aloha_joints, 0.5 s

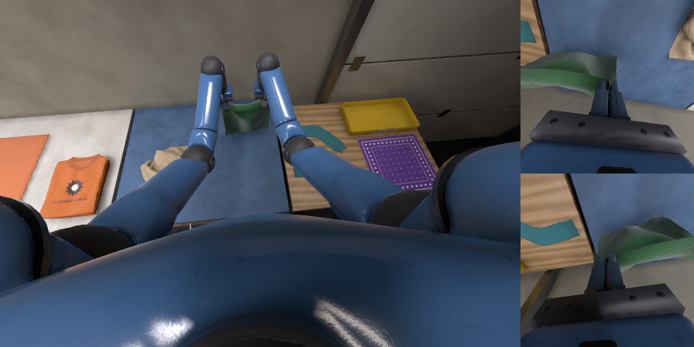R joints -12 43 68 -3 -99 11, 698 -92 1115, 21 0 -98, 0 100 0, 7. L joints -12 43 68 -3 -99 12, 697 95 1114, 20 0 -98, -1 100 0, 8. Torso joints 834. Base. Head -6 67. Camera 89 -6 1735, 38 -4 -92, -11 -99 0
[-0.209, 0.747, 1.184, -0.044, -1.730, 0.204, 0.08, -0.214, 0.746, 1.186, -0.046, -1.726, 0.200, 0.08, 0.834, 0.000, 0.000, 0.000, -0.106, 1.174]

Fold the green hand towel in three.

[-0.230, 0.543, 1.360, -0.051, -1.680, 0.226, 0.05, -0.233, 0.547, 1.354, -0.055, -1.678, 0.219, 0.05, 0.834, 0.000, 0.000, 0.000, -0.106, 1.174]
